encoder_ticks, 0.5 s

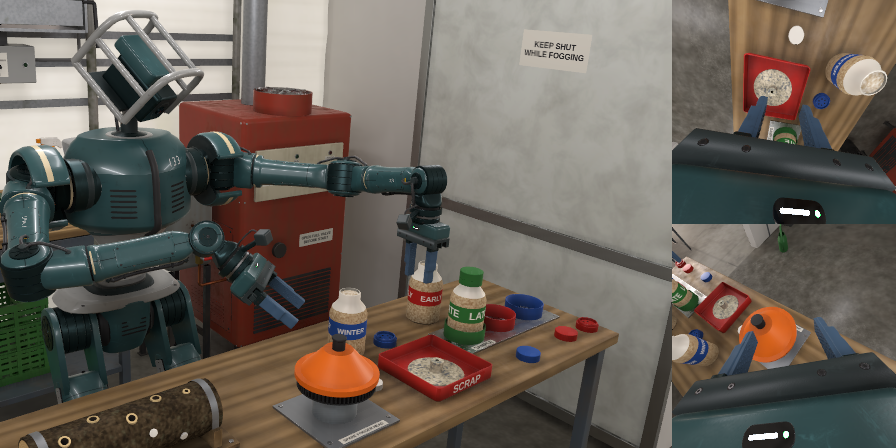R joints 77 23 -76 95 -129 52 34, 577 56 251, 58 55 -59, 69 -72 0, 80. L joints 89 46 -73 57 -99 102 -82, 573 403 251, 1 -2 -100, -100 4 -1, 46. Torso joints 437. Base. Camera 1513 -702 797, -71 64 -30, 66 75 6
2919,2307,1182,3134,582,2645,2432,80,3060,2571,1217,2699,925,3213,1117,46,437,0,0,2048

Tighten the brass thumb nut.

2944,2399,1196,3211,603,2681,2465,80,3061,2571,1217,2698,924,3214,1117,46,436,0,0,2048
